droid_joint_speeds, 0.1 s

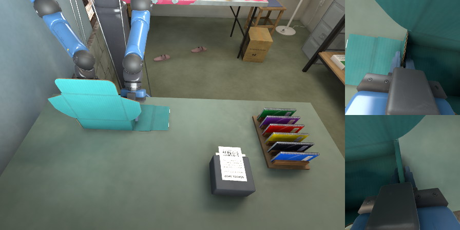R joints -44 1 78 -31 -59 52, 457 18 864, 58 -5 -81, 4 -99 9, 16. L joints 2 -14 93 0 -42 0, 460 228 862, 60 2 -80, 4 -100 0, 15. Torso joints 834. Base. Camera 880 422 1455, -60 -4 -80, -8 100 1

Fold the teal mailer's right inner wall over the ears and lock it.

[0.01, -0.02, 0.21, 0.23, -0.19, -0.23, 0.87, -0.01, -0.11, 0.40, -0.02, -0.28, 0.02, 0.84, 0.001, 0.000, 0.000, 0.00]
